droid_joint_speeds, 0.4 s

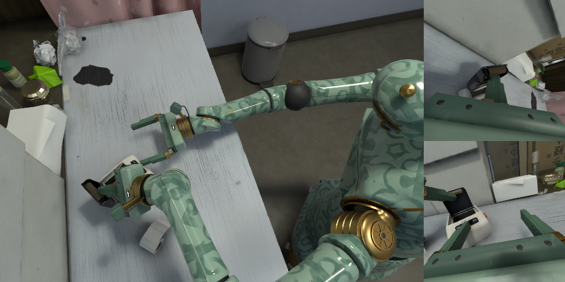R joints 103 -23 -64 37 -151 17 18, 789 278 63, 65 75 -13, 75 -66 1, 110. L joints 140 66 -103 100 -154 73 84, 766 440 110, 81 30 -50, 56 -63 54, 0. Torso joints 22. Camera 449 496 770, 21 -41 -89, -87 -49 2

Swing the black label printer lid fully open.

[0.00, 0.00, 0.01, 0.01, -0.01, 0.01, 0.00, 0.00, 0.08, 0.01, -0.04, 0.02, 0.16, 0.02, -0.22, 1.00, -0.001]
